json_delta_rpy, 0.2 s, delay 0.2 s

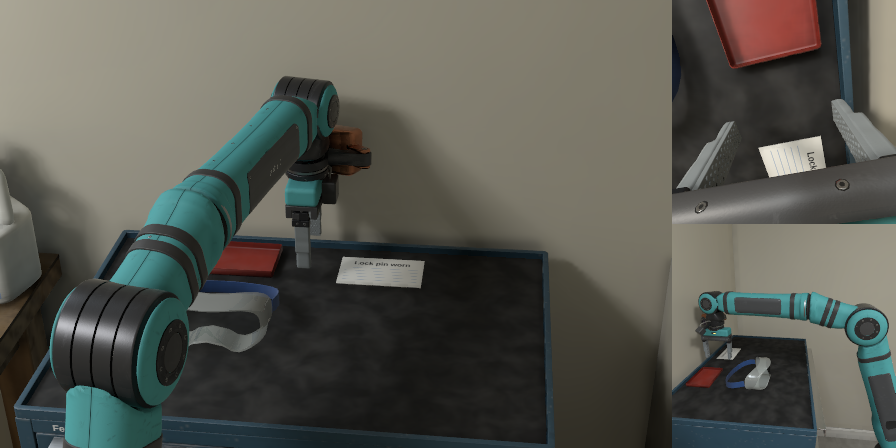R 200 750 44, -1 0 -100, 0 100 0, 87. Camera 473 -690 905, -14 86 -49, 99 14 -3

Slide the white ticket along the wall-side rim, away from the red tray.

{"arm": {"position": {"x": 36.4, "y": -1.7, "z": -5.9}}}
